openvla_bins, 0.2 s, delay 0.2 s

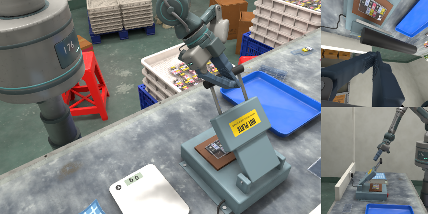R 187 -56 715, 63 71 32, 63 -71 32, 0. Camera 762, -6 -76 -64

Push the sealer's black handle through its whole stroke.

130 127 132 128 128 128 0
